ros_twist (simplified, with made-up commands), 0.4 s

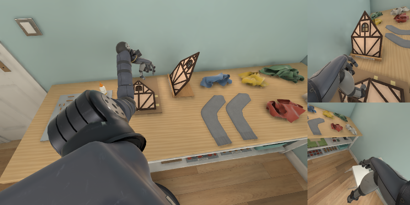R 324 -487 409, 0 0 -100, 100 0 0, 96, tips 15 -12 123, 21 106 124, 4 106 125, -13 107 122, -28 104 102. L 438 602 153, 3 -36 -93, -99 -16 3, 41, tips 15 -8 117, 15 -85 118, 6 -44 74, -10 -41 66, -22 -39 60. Base. Head 55 50. Camera 94 63 653, 37 52 -77, 82 -58 0

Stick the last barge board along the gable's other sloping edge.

finished: true
